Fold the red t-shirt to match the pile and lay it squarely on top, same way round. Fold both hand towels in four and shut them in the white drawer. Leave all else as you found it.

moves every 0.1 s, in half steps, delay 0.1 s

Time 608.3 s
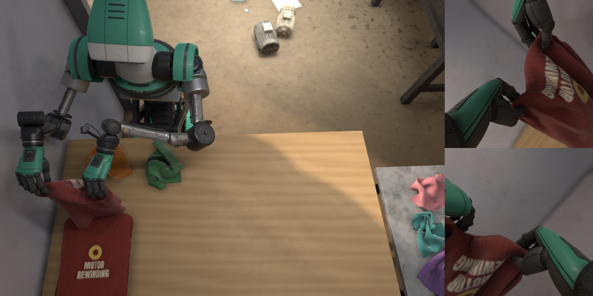C566 R356749321505587451505450413008t517539623i523562626m504562625r487557623l473557609e326792399 L395759322501586449539547580006t517460622i519438626m505440625r487444622l473444609e475773380

hold
hold
hold
hold
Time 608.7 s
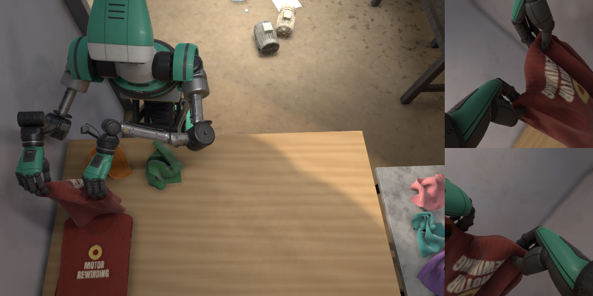C566 R356749321505587451505450413008t517539623i523562626m504562625r487557623l473557609e326792399 L395759322501586449539547580006t517460622i519438626m505440625r487444622l473444609e475773380

hold
hold
hold
hold
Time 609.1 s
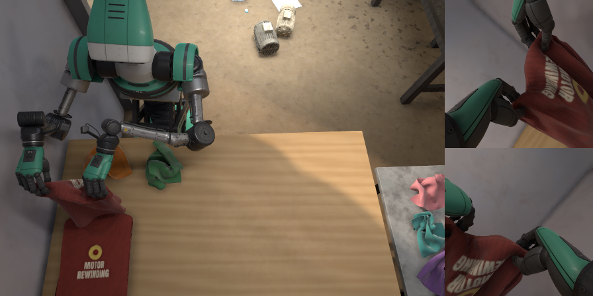C566 R356749321505587451505450413008t517539623i523562626m504562625r487557623l473557609e326792399 L395759322501586449539547580006t517460622i519438626m505440625r487444622l473444609e475773380

hold
hold
B499507496
B499520488
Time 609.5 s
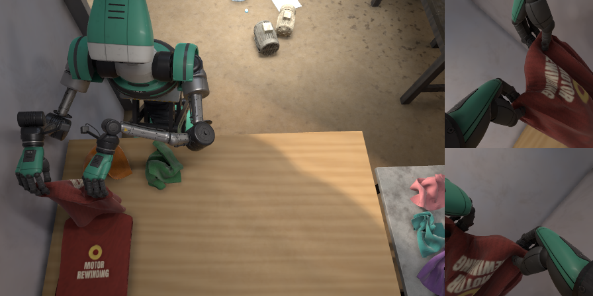C566 R356749321505587451505450413008t517539623i523562626m504562625r487557623l473557609e327792399 L395759322501586449539547580006t517460622i519438626m505440625r487444622l473444609e476773379

B498532481
B498535480
R514494503 B498526487
hold
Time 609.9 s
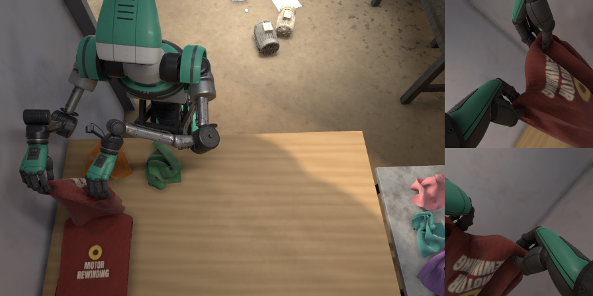C566 R362749323502587451500451413008t517539623i523562626m504562625r487557623l473557609e335792403 L401759322498586449543547578006t517460622i519438626m505440625r487444622l473444609e483773376

hold
hold
hold
hold
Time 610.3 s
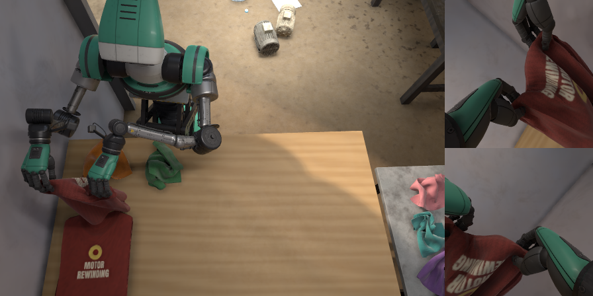C566 R358750323503587451500451413008t517539623i523562626m504562625r487557623l473557609e335792403 L398759322499586449543546577006t517460622i519438626m505440625r487444622l473444609e483773376

hold
hold
hold
hold
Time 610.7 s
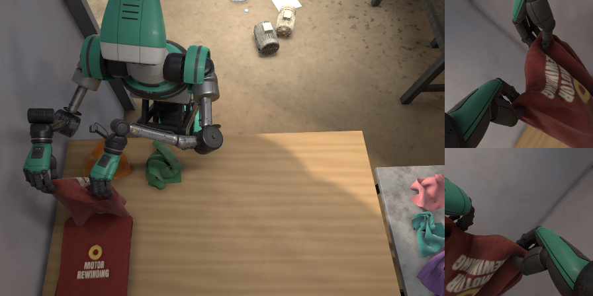C566 R360749323502587451500451413008t517539623i523562626m504562625r487557623l473557609e336792403 L400759322498586449543546578006t517460622i519438626m505440625r487444622l473444609e483773376

hold
hold
hold
Re521508493
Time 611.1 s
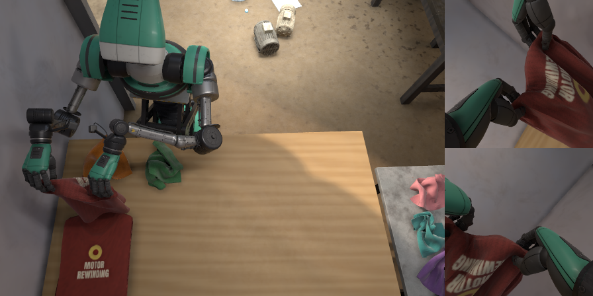C566 R360749323502587451500451413008t517539623i523562626m504562625r487557623l473557609e335792403 L400759322498586449543546577006t517460622i519438626m505440625r487444622l473444609e483773376

Re543516486
Re558520482
R502498500e562516484
Re551510487
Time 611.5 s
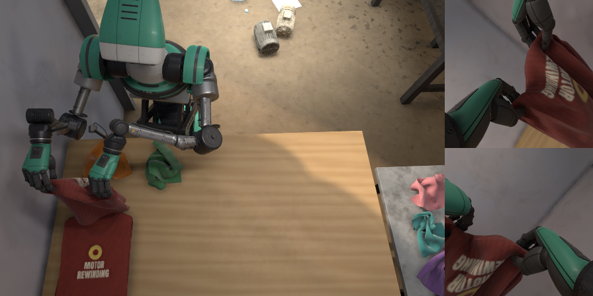C566 R360750323503587451500451413008t517539623i523562626m504562625r487557623l473557609e345795400 L400759322498586449543546578006t517460622i519438626m505440625r487444622l473444609e483773376

hold
R498500502
hold
hold
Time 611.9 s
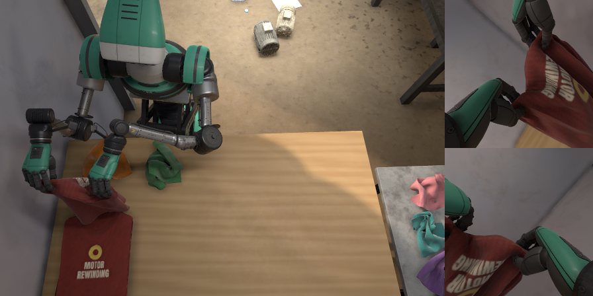C566 R360749323502587451500451413008t517539623i523562626m504562625r487557623l473557609e349795400 L399759322498586449543546578006t517460622i519438626m505440625r487444622l473444609e483773376

hold
hold
hold
hold
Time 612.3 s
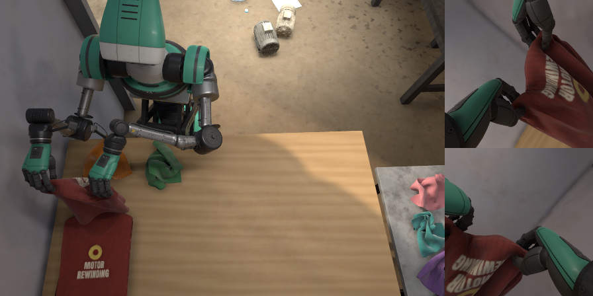C566 R360749323502587451500451413008t517539623i523562626m504562625r487557623l473557609e349795400 L400759322498586449543546577006t517460622i519438626m505440625r487444622l473444609e483773376

R494502501498504500500 L498498500
R486508500496508501500e481508510 L496498501498500500500
R477516497496512501500e466512518 L492498501496500501500
R469520496496514501500 L490500501496500502500
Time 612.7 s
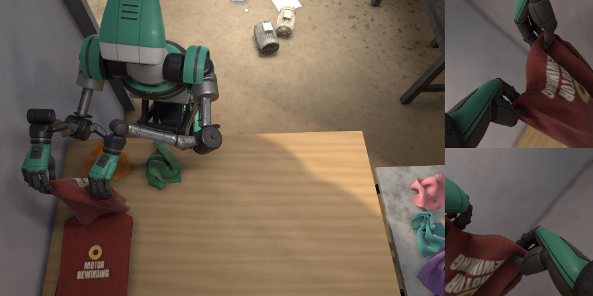C566 R358751323500586449496449414008t517539623i523562626m504562625r487557623l473557609e345797402 L399759322498586448543547577006t517460622i519438626m505440625r487444622l473444609e483773376

R467522496494516501500 L488500502496500502500
R467522496494516503500 L490500501494500503500
R467522496494516503500 L490498501
R467520496494516503500 L490498501496500501500
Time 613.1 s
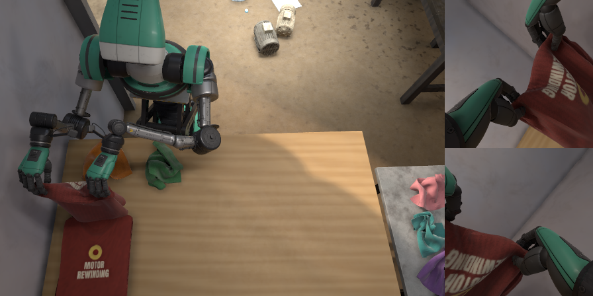C566 R351756322493584447488446417008t516539623i523562626m504562626r487558623l473557609e342801405 L397759322497584446542550576006t517459622i519438626m505440625r487444622l473444609e482774376

R471518498494514501500 L492498501496500501500
R480512499496510501500 L494498501
R490506499498506500500
hold
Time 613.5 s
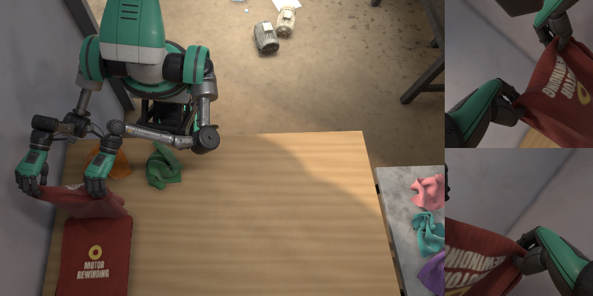C566 R346759321488583445482444419008t516539623i523562626m504562626r487558623l473557609e341804408 L395759322497583445542551575006t517459622i519438626m505440625r487444622l473444609e481774376

hold
hold
hold
hold
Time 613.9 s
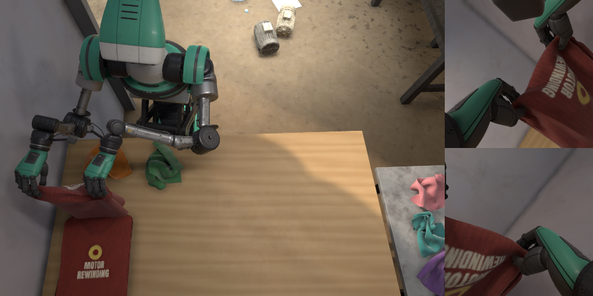C566 R346758321488583445482444419008t516539623i523562626m504562626r487558623l473557609e341804408 L395759322497583445542551575006t517459622i519438626m505440625r487444622l473444609e481774376

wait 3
L500498502
hold
hold
R502506502 L502504500498500500500
R504514499 L504514499
R505524495 L505526495
R505530491 L507530491500500502500
R504534487500502500500 L504534487
